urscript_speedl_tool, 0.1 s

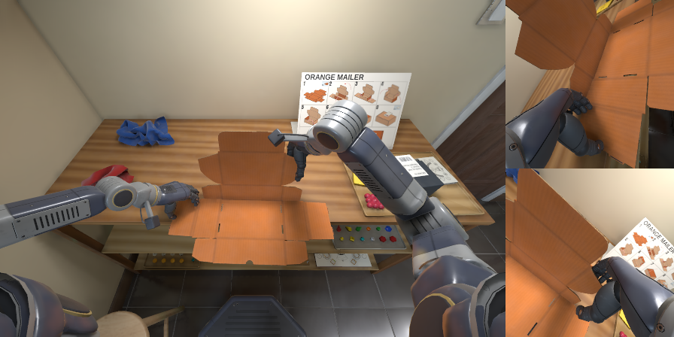R 119 430 363, -2 100 -10, -9 9 99, 61, tips 15 9 124, 20 85 125, 4 85 125, -12 86 122, -27 88 110. L -227 595 320, -1 100 2, -74 1 -67, 63, tips 13 -4 124, 21 -82 125, 4 -82 125, -12 -86 122, -27 -88 109. Base. Head 0 50. Camera 1412, 0 77 64, 100 0 0

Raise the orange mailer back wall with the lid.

speedl(in_tool([-0.113, 0.179, 0.033, 0.12, 0.00, 0.40]), a=5) # right
rq_move(93) # right
set_thumb([0.000, 0.000, 0.000]) # right
set_index([0.000, 0.000, 0.000]) # right
set_middle([0.000, 0.000, 0.000]) # right
set_ring([0.000, 0.000, 0.000]) # right
set_little([0.000, 0.000, 0.000]) # right
speedl(in_tool([-0.005, 0.002, 0.002, 0.00, 0.00, 0.00]), a=5) # left
rq_move(97) # left
set_thumb([0.000, 0.000, 0.000]) # left
set_index([0.000, 0.000, 0.000]) # left
set_middle([0.000, 0.000, 0.000]) # left
set_ring([0.000, 0.000, 0.000]) # left
set_little([0.000, 0.000, 0.000]) # left
set_base([0.000, 0.000, 0.00])
set_head([0.00, 0.00])
